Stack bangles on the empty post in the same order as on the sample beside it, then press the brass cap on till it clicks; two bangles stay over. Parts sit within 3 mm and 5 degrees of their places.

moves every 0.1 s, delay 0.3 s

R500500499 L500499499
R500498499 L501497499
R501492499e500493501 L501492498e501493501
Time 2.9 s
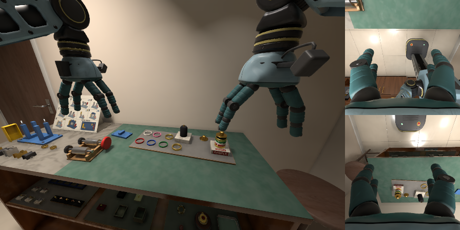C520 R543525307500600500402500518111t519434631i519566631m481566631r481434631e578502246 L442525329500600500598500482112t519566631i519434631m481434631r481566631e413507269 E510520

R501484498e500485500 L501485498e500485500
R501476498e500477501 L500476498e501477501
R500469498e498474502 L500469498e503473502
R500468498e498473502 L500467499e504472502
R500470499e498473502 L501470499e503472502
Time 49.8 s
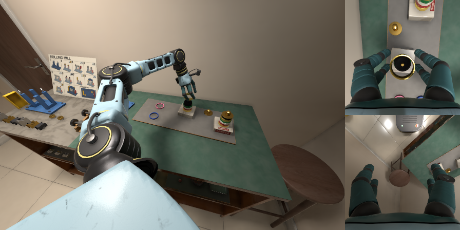C544 R586516257500600500441500581111t519434631i519566631m481566631r481434631e569493189 L528596393542590488474500404047t518532631i519468631m481465631r481535631e450550346 E554544

L499517498m500516497r500484497
L499517498
L500517499m500517497r500483497
L500517498m500518497e502501500
L500515499r500482497e503500501
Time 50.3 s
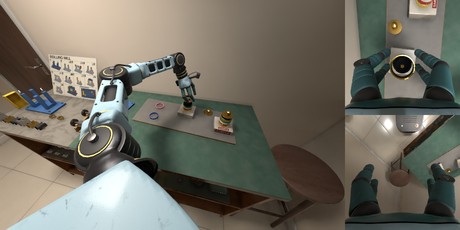C544 R586516257500600500441500581111t519434631i519566631m481566631r481434631e569493189 L528601393542590488474500404047t518532631i519468631m481465631r481535631e450551346 E554544

L499512498m500519497
L499507499m500519496r500481497
Lm500520496
Lr500480496
L500499498m500521496
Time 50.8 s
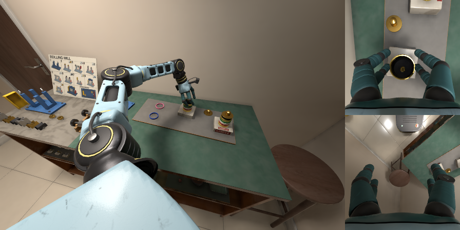C544 R586516257500600500441500581111t519434631i519566631m481566631r481434631e569493189 L528608393542590488474500404047t518532631i519468631m481465631r481535631e450552346 E554544

Lr500479496
Lm500522496
Lt500506500i500494500m500517497r500484497
Lt500510500i500490500m500511498r500489498
Lm500510498r500490498
Lm500509499r500491499
Lt500502500m500508499r500493499
Lm500507499r500494499
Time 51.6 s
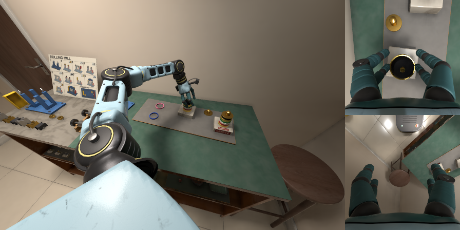C544 R586516257500600500441500581111t519434631i519566631m481566631r481434631e569493189 L528608393542590488474500404060t518539631i519462631m481465631r481535631e450552346 E554544

Lm500505499r500495499
Lm500504499r500496500
Lm500503500r500497500
Lm500502500r500498500
Lm500501500r500499500
Lm500499500r500501500
hold
Lm500498500r500502500
L500498499m500497500r500503500
L503489498m500496500r500504500
L509479498m500496500
L525477498500496498500
L541483498499492496500
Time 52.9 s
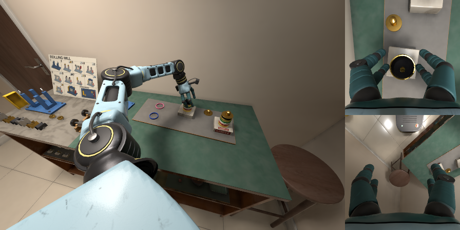C544 R586516257500600500441500581111t519434631i519566631m481566631r481434631e569493189 L528607393542590488474500404067t518542631i519459631m481461631r481539631e450552346 E554544

L554495498499489494500r500501500
L559507497499488493500
L559516497499487492500e536501504
L556522497500487492500e535505503
L546524498500486492500
